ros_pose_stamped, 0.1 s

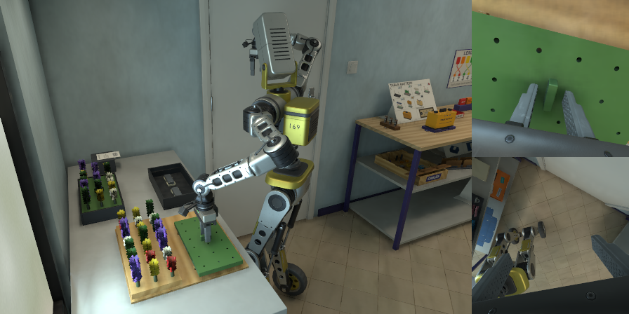R 297 -358 475, 0 0 -100, 0 -100 0, 110. L 104 521 52, 0 0 -100, 77 -63 0, 36. Base. Camera -467 1410 839, 41 -81 -41, -89 -45 0
right_pose: {position: {x: 0.2971, y: -0.3583, z: 0.4748}, orientation: {x: 1.000, y: 0.000, z: 0.000, w: 0.000}}
right_gripper: {position: 0.1100}
left_pose: {position: {x: 0.1035, y: 0.5211, z: 0.0518}, orientation: {x: -0.904, y: -0.428, z: -0.001, w: 0.000}}
left_gripper: {position: 0.0358}
base: {forward: 0.0000, left: 0.0000, turn_left: 0.000}

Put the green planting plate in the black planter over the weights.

left_gripper: {position: 0.0000}
base: {forward: -0.0001, left: 0.0000, turn_left: 0.000}
